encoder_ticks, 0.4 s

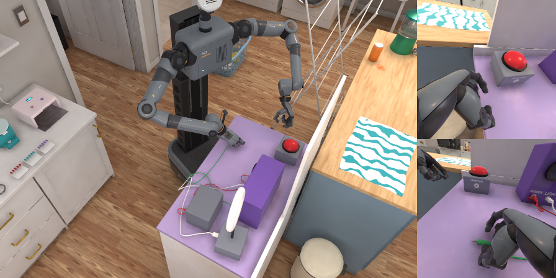R joints 25 63 -54 113 -133 35 -121, 435 -71 860, -14 44 -89, 98 16 -8, 15, tips 17 25 108, 26 69 109, 6 44 75, -13 40 67. L joints 36 77 -61 105 -112 28 -91, 523 170 913, 4 -71 -70, -84 -40 36, 16, tips 17 -24 108, 26 -69 109, 6 -44 75, -13 -40 67. Torso joints 726. Base. Camera 1330 -951 2421, -50 38 -78, 60 80 1
2332,2767,1431,3330,533,2448,666,15,17,25,108,26,69,109,6,44,75,-13,40,67,2459,2928,1358,3244,770,2372,1007,16,17,-24,108,26,-69,109,6,-44,75,-13,-40,67,726,0,0,2048

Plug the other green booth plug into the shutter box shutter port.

2329,2756,1423,3311,527,2436,661,16,17,24,108,26,69,109,6,45,75,-13,41,67,2459,2928,1358,3244,770,2372,1007,16,17,-24,108,26,-69,109,6,-44,75,-13,-40,67,726,0,0,2048
